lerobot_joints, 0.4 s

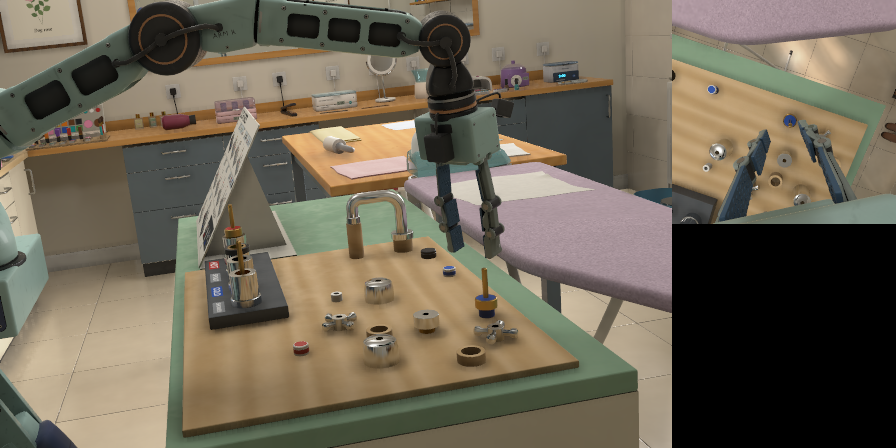R joints 14 62 3 40 3 73 -47, 727 -134 125, 11 7 -99, 54 -84 0, 52. Torso joints 377. Base. Camera 365 -1171 436, 16 96 -24, 98 -19 -10
{"j1.pos": 14.1, "j2.pos": 62.0, "j3.pos": 3.0, "j4.pos": 39.7, "j5.pos": 3.0, "j6.pos": 73.1, "j7.pos": -46.5, "grip.pos": 37, "t1.pos": 376.6, "forward.pos": 0.0, "left.pos": 0.0, "turn_left.pos": 0.0}

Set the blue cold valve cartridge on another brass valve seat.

{"j1.pos": 14.6, "j2.pos": 65.6, "j3.pos": 3.2, "j4.pos": 33.8, "j5.pos": 2.8, "j6.pos": 75.1, "j7.pos": -48.1, "grip.pos": 37, "t1.pos": 376.7, "forward.pos": -0.1, "left.pos": 0.2, "turn_left.pos": 0.0}
